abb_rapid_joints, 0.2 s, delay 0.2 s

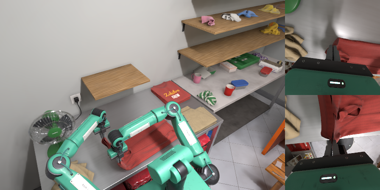R joints 122 0 -94 97 -59 84 -93, 407 137 986, 0 0 -100, 13 -99 0, 4. L joints 122 30 -111 86 -63 88 -122, 629 164 988, 0 0 -100, 12 -99 0, 2. Torso joints 459. Base. Camera -209 317 1974, 69 -38 -61, -48 -88 1
T_ROB_R: MoveAbsJ [121.8,0.4,-93.5,97.2,-58.8,83.5,-93.3], vmax, fine, tool0;
T_ROB_R: g_MoveTo 3.7;
T_ROB_L: MoveAbsJ [121.8,30.4,-110.9,86.4,-63.3,88.5,-122.3], vmax, fine, tool0;
T_ROB_L: g_MoveTo 2.4;
Set_torso [458.8];
Set_base [0.0,0.0,0.0];

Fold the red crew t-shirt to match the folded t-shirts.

T_ROB_R: MoveAbsJ [124.4,5.3,-91.3,98.4,-55.8,87.4,-95.4], vmax, fine, tool0;
T_ROB_R: g_MoveTo 0.7;
T_ROB_L: MoveAbsJ [123.7,25.7,-108.9,81.4,-60.5,91.8,-121.8], vmax, fine, tool0;
T_ROB_L: g_MoveTo 2.3;
Set_base [0.0,0.2,0.0];
